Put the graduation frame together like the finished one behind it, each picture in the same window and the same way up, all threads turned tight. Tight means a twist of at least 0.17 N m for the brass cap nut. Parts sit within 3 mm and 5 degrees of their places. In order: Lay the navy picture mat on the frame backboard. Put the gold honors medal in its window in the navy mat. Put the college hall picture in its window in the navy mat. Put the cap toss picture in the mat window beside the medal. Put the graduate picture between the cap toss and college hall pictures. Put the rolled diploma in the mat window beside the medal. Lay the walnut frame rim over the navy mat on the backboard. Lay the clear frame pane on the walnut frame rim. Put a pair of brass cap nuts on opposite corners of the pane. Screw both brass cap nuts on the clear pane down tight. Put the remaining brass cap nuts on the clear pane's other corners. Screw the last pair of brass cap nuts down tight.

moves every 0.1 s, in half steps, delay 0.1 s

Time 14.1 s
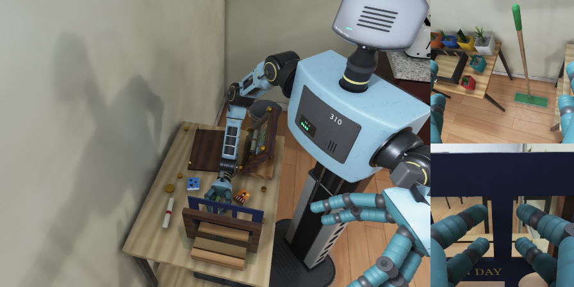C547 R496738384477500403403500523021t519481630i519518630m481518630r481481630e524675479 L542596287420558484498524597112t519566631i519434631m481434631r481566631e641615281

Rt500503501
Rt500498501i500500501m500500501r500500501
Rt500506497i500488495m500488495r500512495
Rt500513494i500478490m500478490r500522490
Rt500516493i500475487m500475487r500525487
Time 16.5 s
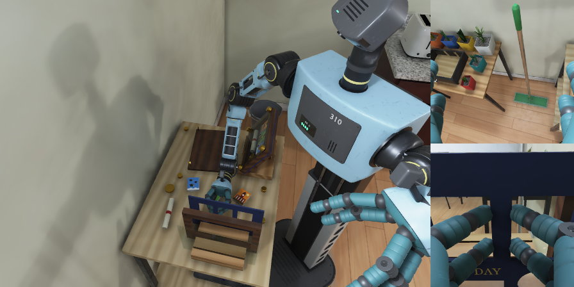C547 R497738384477500403403500523012t519485629i519514630m481514630r481485630e524675479 L542596287420558484498524597112t519566631i519434631m481434631r481566631e641615281

E349492
E370493
E396494
E427496
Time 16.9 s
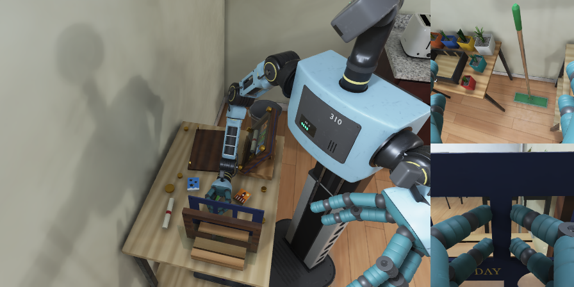C547 R497738384477500403403500523012t519485629i519514630m481514630r481485630e524675479 L542596287420558484498524597112t519566631i519434631m481434631r481566631e641615281

hold
hold
hold
hold
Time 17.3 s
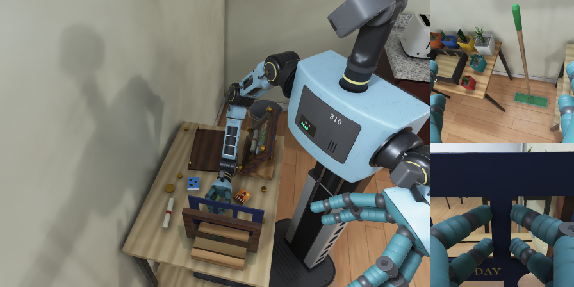C547 R497738384477500403403500523012t519485629i519514630m481514630r481485630e524675479 L542596287420558484498524597112t519566631i519434631m481434631r481566631e641615281

hold
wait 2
R503480503
R503462503
R502440501
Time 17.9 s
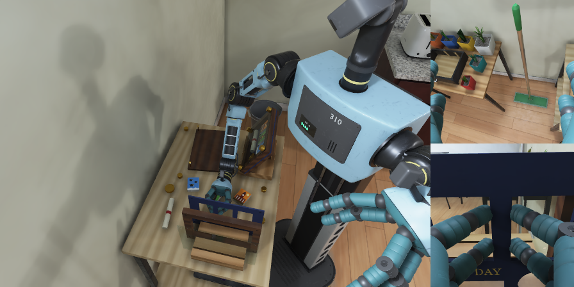C547 R497737384477500403403500523012t519485629i519513630m481514630r481485630e524675479 L542596287420558484498524597112t519566631i519434631m481434631r481566631e641615281

R500426503
R492420519500506494500
R482418543503512487500
R472428583509522476500
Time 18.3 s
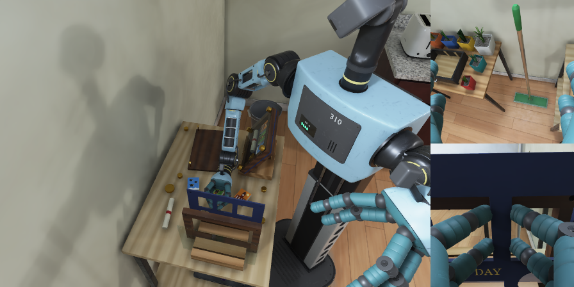C547 R495725386474501403403502526012t519485629i519513630m481514630r481485630e522667488 L542596287420558484498524597112t519566631i519434631m481434631r481566631e641615281

R466438618518532466500
R468456640528538461500
R473470647534540456500
R480486648540540453500
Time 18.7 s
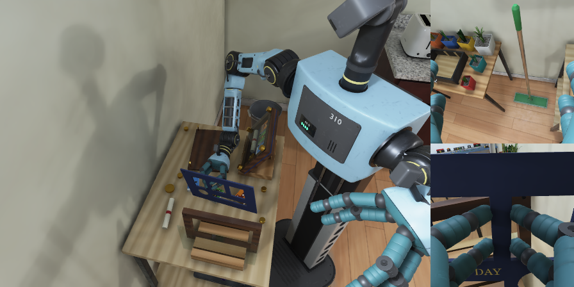C547 R490717406459520411411515544012t519485629i519513630m481514630r481485630e520646501 L542596287420558484498524597112t519566631i519434631m481434631r481566631e641615281

R484498646544538451500
R486508645544538451500
R487516643544538451500
R487522643542538449500
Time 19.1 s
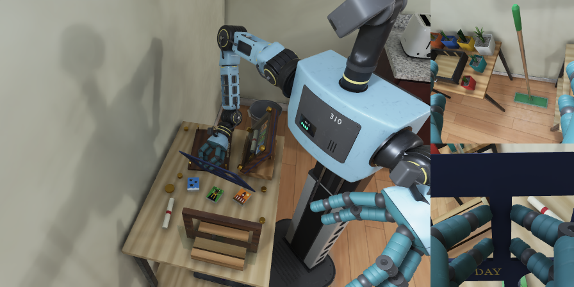C547 R487718428453550428427524564012t519485629i519513630m481514630r481485630e513621501 L542596287420558484498524597112t519566631i519434631m481434631r481566631e641615281

R487526646544538448500
R489530647542538447500
R489534647542540447500
R489540647541542448500
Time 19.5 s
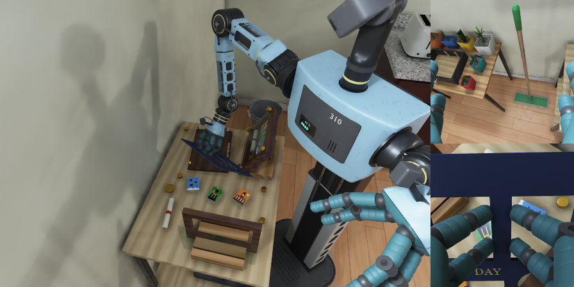C547 R486723450459577450449526582012t519485629i519513630m481514630r481485630e509607496 L542596287420558484498524597112t519566631i519434631m481434631r481566631e641615281

R489546647539542447500
R490552648537544447500
R489556653537546447500
R489562656537548450500
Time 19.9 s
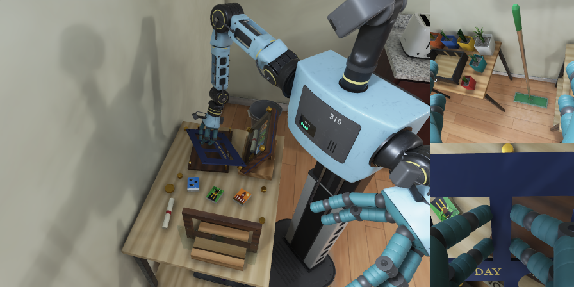C547 R484731472475594475475519595012t519485629i519513630m481514630r481485630e510605495 L542596287420558484498524597112t519566631i519434631m481434631r481566631e641615281

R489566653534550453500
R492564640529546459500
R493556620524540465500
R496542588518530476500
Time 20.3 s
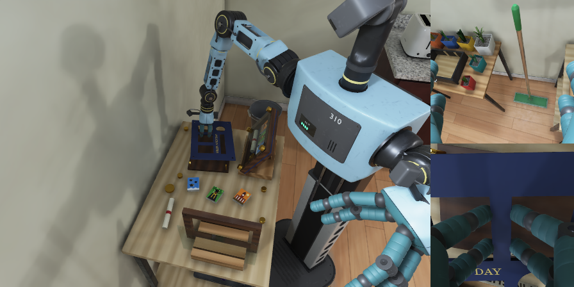C547 R483740492492599492499508600012t519485629i519513630m481514630r481485630e513612499 L542596287420558484498524597112t519566631i519434631m481434631r481566631e641615281

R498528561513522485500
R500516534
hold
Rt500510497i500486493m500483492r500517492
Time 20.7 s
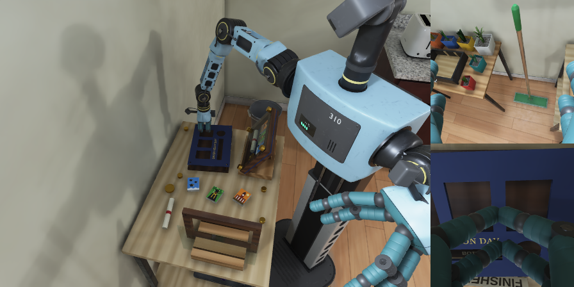C547 R483745502501600499511501599000t519492627i519503625m481505626r481494626e513620501 L542596287420558484498524597112t519566631i519434631m481434631r481566631e641615281

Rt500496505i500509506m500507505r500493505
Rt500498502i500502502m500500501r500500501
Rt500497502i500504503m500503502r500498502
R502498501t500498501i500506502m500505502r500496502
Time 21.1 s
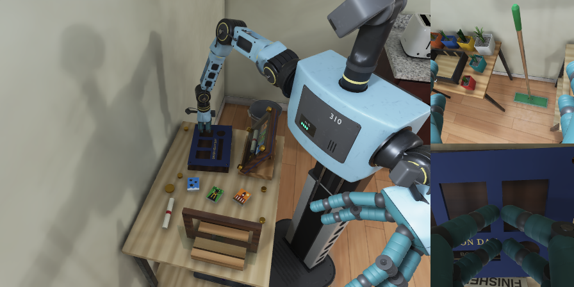C547 R483745502501600499511500599000t519490630i519506628m481507629r481492629e513620501 L542596287420558484498524597112t519566631i519434631m481434631r481566631e641615281

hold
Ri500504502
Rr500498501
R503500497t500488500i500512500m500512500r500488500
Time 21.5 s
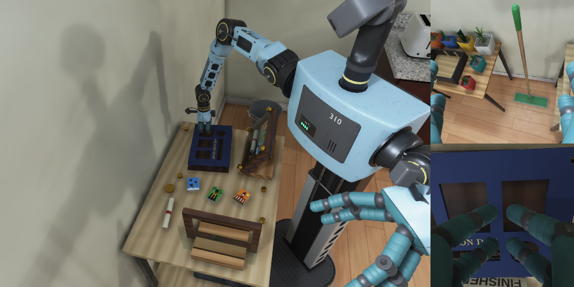C547 R483745502501600499511500599007t519488631i519512631m481512631r481489631e513620501 L542596287420558484498524597112t519566631i519434631m481434631r481566631e641615281

R501504493t500477500i500523500m500523500r500476500
R500508487t500467500i500533500m500533500r500467500
R499510483500498500500t500464500i500537500m500537500r500462500
R500510482t500473500i500529500m500530500r500471500
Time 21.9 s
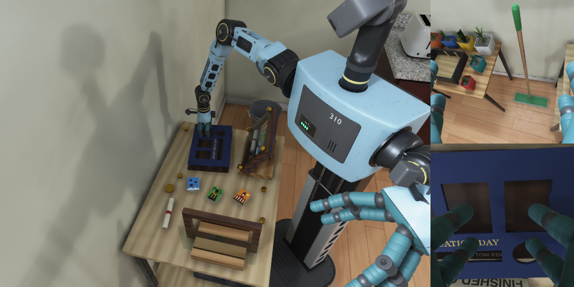C547 R483746501501600500511500599073t519454632i519543632m481543632r481457632e513621501 L542596287420558484498524597112t519566631i519434631m481434631r481566631e641615281

R501510480502498501500t500485499i500518499m500518499r500482499
R501510480500498503500
R500510482
R500510482
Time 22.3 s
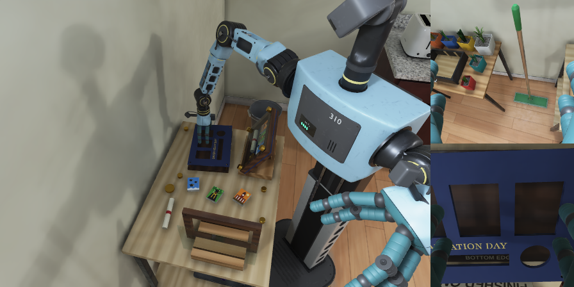C547 R483748498500600500510500599105t519439631i519560631m481560631r481440631e514623501 L542596287420558484498524597112t519566631i519434631m481434631r481566631e641615281

R500510482502498501500
R500512482
R500512482
R500512482500498500500
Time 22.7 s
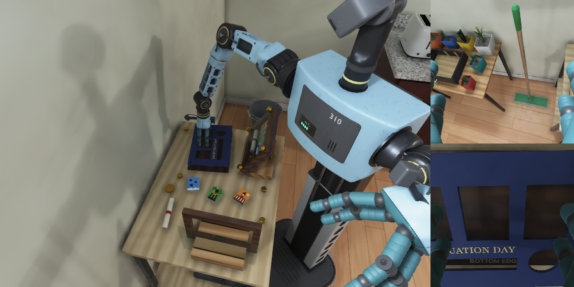C547 R482750495500600500509500600106t519439631i519561631m481561631r481439631e514626501 L542596287420558484498524597112t519566631i519434631m481434631r481566631e641615281

R500510482
R500510482499498502500
R501508483
R502508486
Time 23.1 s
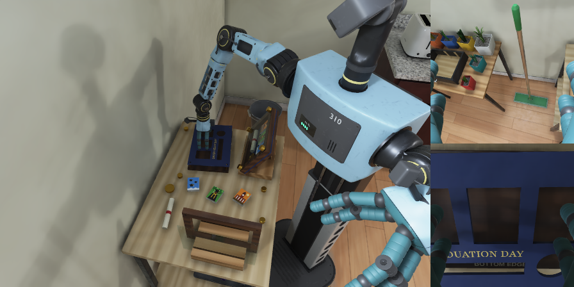C547 R482751492500600500508500600106t519439631i519561631m481561631r481439631e514627502 L542596287420558484498524597112t519566631i519434631m481434631r481566631e641615281

R501504490502498501500
hold
R501500498
hold
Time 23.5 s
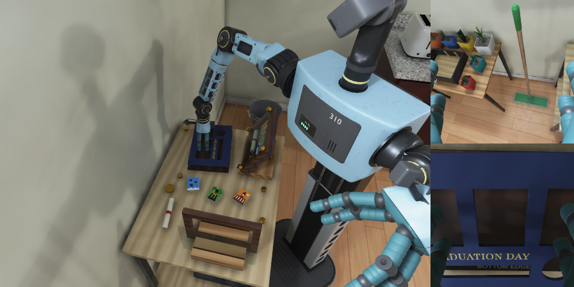C547 R482752491499600501508499600106t519439631i519561631m481561631r481439631e515629502 L542596287420558484498524597112t519566631i519434631m481434631r481566631e641615281

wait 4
R501498498
hold
hold
hold
R503512500
R503526500
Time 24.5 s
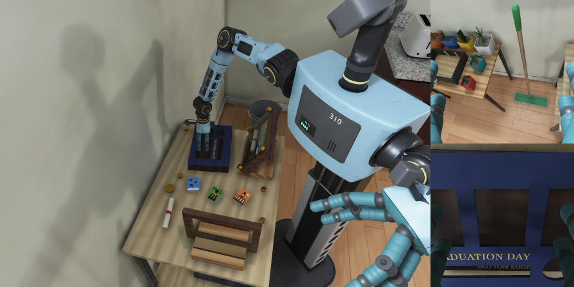C547 R482752490499600501508499600106t519439631i519561631m481561631r481439631e515629502 L542596287420558484498524597112t519566631i519434631m481434631r481566631e641615281

R503534500
R503530500
R503520500
hold
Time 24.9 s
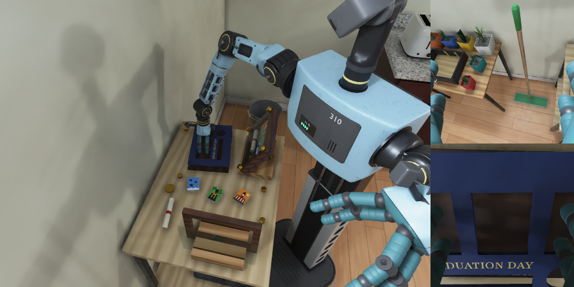C547 R482757490499600501508499600106t519439631i519561631m481561631r481439631e516635502 L542596287420558484498524597112t519566631i519434631m481434631r481566631e641615281

hold
Rt500506500i500495500m500494500r500506500
Rt500506501i500496501m500496501r500504501
Rt500512502i500482503m500481503r500518503
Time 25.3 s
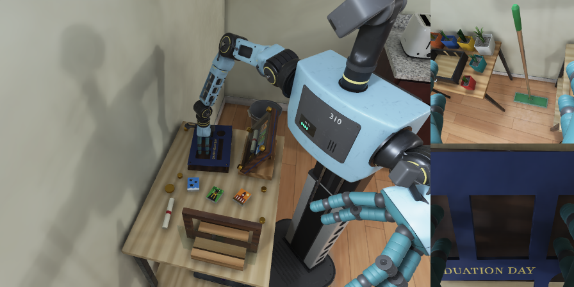C547 R482758490499600501508499600103t519441631i519560631m481559631r481440631e516635502 L542596287420558484498524597112t519566631i519434631m481434631r481566631e641615281

Rt500504500i500496500m500496500r500504500
Rt500500499m500502499r500497499
Rt500507501i500490501m500489501r500511501
Rt500520501i500470500m500469500r500531500
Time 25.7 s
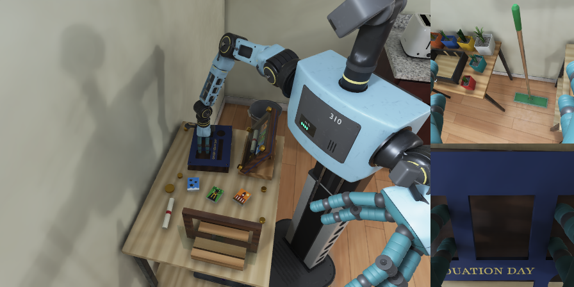C547 R482758490499600501508499600089t519447632i519553632m481553632r481447632e516635502 L542596287420558484498524597112t519566631i519434631m481434631r481566631e641615281

Rt500529499i500456496m500455495r500545496
hold
Ri500456495
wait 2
R502488501
R502474501500502500500
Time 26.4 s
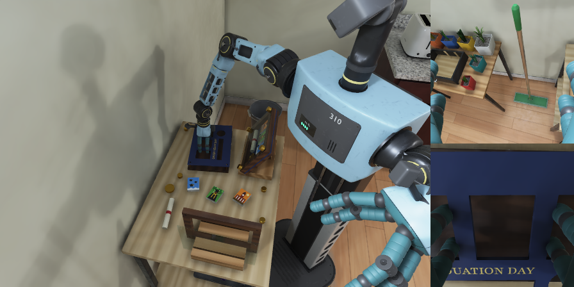C547 R482758490499600501508499600086t519450632i519552632m481551632r481449633e516635502 L542596287420558484498524597112t519566631i519434631m481434631r481566631e641615281

R502452504
R505438507498504499500
R505436509498504499500
R505444509498506499500
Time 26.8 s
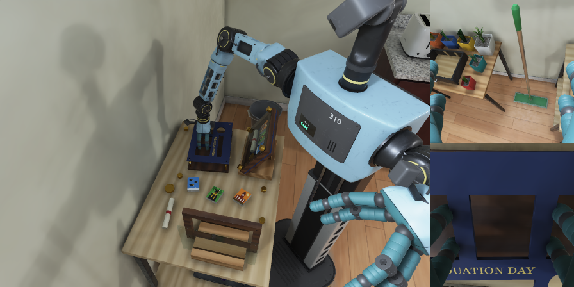C547 R482750491499600500509500600086t519450632i519552632m481551632r481449633e514626501 L542596287420558484498524597112t519566631i519434631m481434631r481566631e641615281

R504462508
hold
R503492503
hold
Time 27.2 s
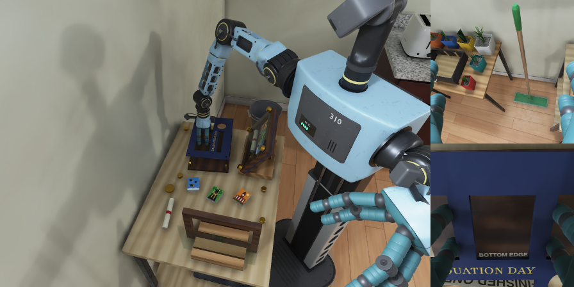C547 R482745492500600500511500599086t519450632i519552632m481551632r481449633e513621501 L542596287420558484498524597112t519566631i519434631m481434631r481566631e641615281

hold
hold
R502514501
R500532500
R499550502498498499500
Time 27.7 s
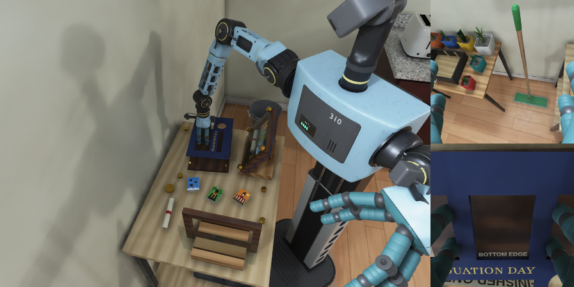C547 R482746492500600500511500599086t519450632i519552632m481551632r481449633e513623501 L542596287420558484498524597112t519566631i519434631m481434631r481566631e641615281

R499558502
R499554502
R500544500
R500532500
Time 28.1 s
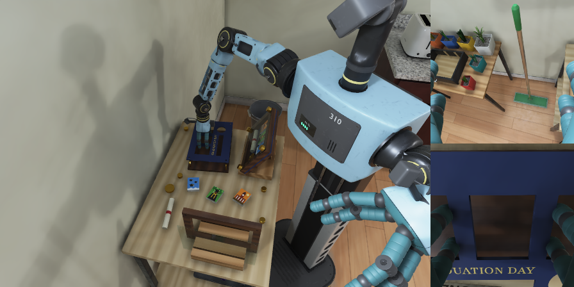C547 R482755492501600499510501599086t519450632i519552632m481551632r481449633e515632502 L542596287420558484498524597112t519566631i519434631m481434631r481566631e641615281

R500524500
R502522501
R503526500
R503532500
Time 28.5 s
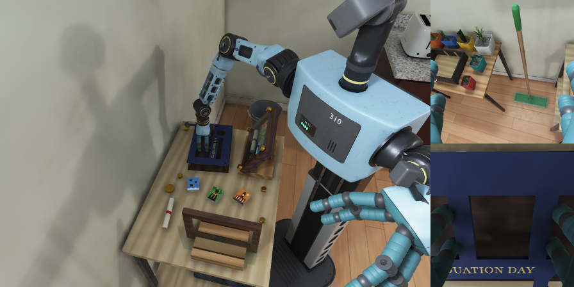C547 R482758492501600500510500599085t519450632i519552632m481551632r481449633e516636501 L542596287420558484498524597112t519566631i519434631m481434631r481566631e641615281

R502536501t500527499r500541495
R502532501
R502528501t500521500i500466498m500467498r500531498
R503518500t500507501i500489501m500489501r500511501
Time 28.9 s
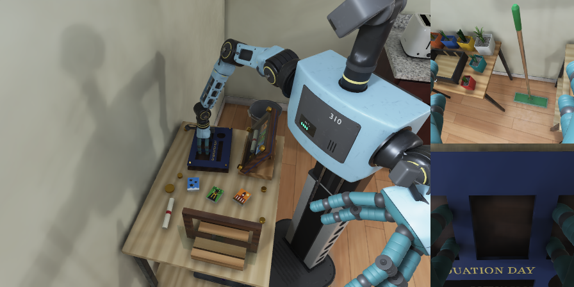C547 R482764492501600499510501599086t519450632i519552632m481551632r481449633e518643501 L542596287420558484498524597112t519566631i519434631m481434631r481566631e641615281

Rt500499500i500501500m500501500r500499500
Rt500497500i500503500m500503500r500497500
Rt500496500i500504500m500504500r500496500
hold
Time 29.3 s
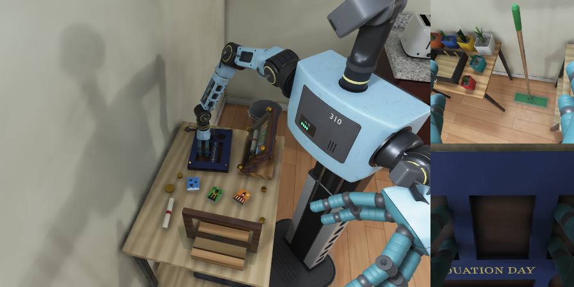C547 R482766492501600499510500599092t519447632i519554632m481554632r481446632e518644500 L542596287420558484498524597112t519566631i519434631m481434631r481566631e641615281

Rr500500501
hold
Rr500502500
Ri500501501
Rr500501500
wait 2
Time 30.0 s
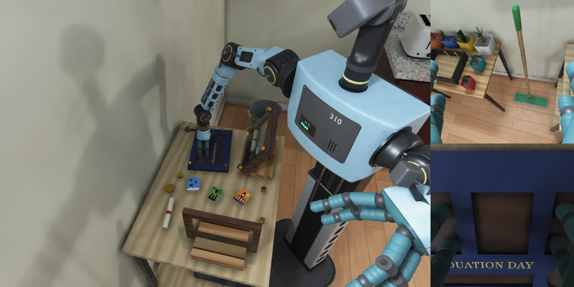C547 R482766492501600500510500599096t519444632i519557633m481557632r481446633e518644500 L542596287420558484498524597112t519566631i519434631m481434631r481566631e641615281

R502482501m500498500
R498464499t500504499i500500498m500497499r500500498
R493446484499494507500t500510499i500494498m500491499r500506498
R483436465500484513500t500511499i500493498m500491499r500507498
R464438431498472524500t500512500i500491499m500490499r500510499
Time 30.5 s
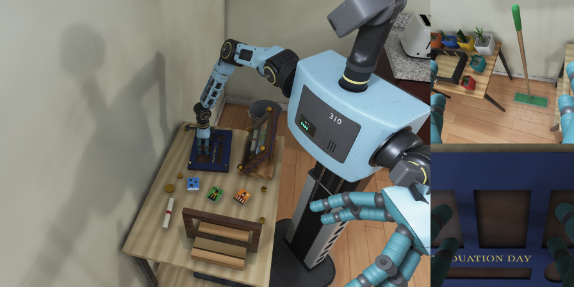C547 R481762492500600500510500600090t519449631i519556632m481553632r481448632e517640501 L542596287420558484498524597112t519566631i519434631m481434631r481566631e641615281

R447444401494464535500t500506501i500489500m500489500r500511500
R432456382492458543500t500506500i500488500m500495500r500505500
R422466372491458545500i500490500m500495500r500505500
R415480371490460546500t500503500i500496500m500496500r500504500
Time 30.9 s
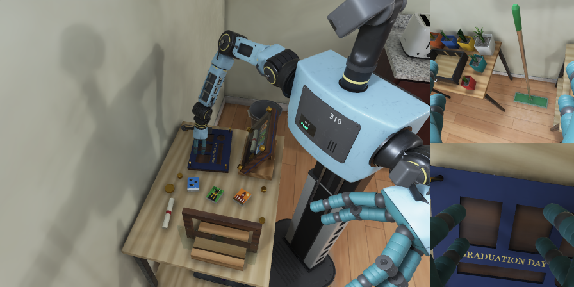C547 R472753477482598496490502599064t519461631i519542631m481541631r481459631e515634501 L542596287420558484498524597112t519566631i519434631m481434631r481566631e641615281

R411492370490464546500m500498500r500502500
R408506373488470545500t500507499i500491499m500490499r500510499
R409516372488474542500t500501500i500499500m500499500r500501500
R411526373489478541500t500498500i500499500m500499500r500500501
